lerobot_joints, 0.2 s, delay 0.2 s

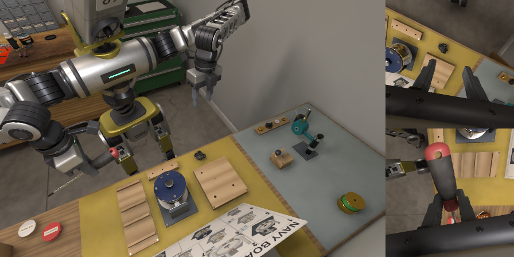R joints 125 64 -108 128 -66 85 -28, 324 -208 245, -1 13 -99, 100 0 0, 27. L joints 129 62 -108 130 117 -86 66, 310 199 263, 0 -11 -99, 0 99 -11, 49. Torso joints 472. Base. Camera 716 -120 692, -55 37 -75, 60 80 -5
{"right_j1.pos": 124.6, "right_j2.pos": 63.8, "right_j3.pos": -107.8, "right_j4.pos": 128.3, "right_j5.pos": -66.3, "right_j6.pos": 85.3, "right_j7.pos": -27.9, "right_grip.pos": 24, "left_j1.pos": 129.2, "left_j2.pos": 62.2, "left_j3.pos": -107.8, "left_j4.pos": 130.3, "left_j5.pos": 117.0, "left_j6.pos": -86.1, "left_j7.pos": 65.9, "left_grip.pos": 44, "t1.pos": 472.4, "forward.pos": 0.0, "left.pos": 0.0, "turn_left.pos": 0.0}

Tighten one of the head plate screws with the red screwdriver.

{"right_j1.pos": 115.8, "right_j2.pos": 60.4, "right_j3.pos": -105.1, "right_j4.pos": 122.2, "right_j5.pos": -61.9, "right_j6.pos": 69.5, "right_j7.pos": -34.2, "right_grip.pos": 0, "left_j1.pos": 125.7, "left_j2.pos": 59.3, "left_j3.pos": -102.9, "left_j4.pos": 124.0, "left_j5.pos": 124.3, "left_j6.pos": -74.7, "left_j7.pos": 64.7, "left_grip.pos": 44, "t1.pos": 472.4, "forward.pos": 0.0, "left.pos": 0.0, "turn_left.pos": 0.0}
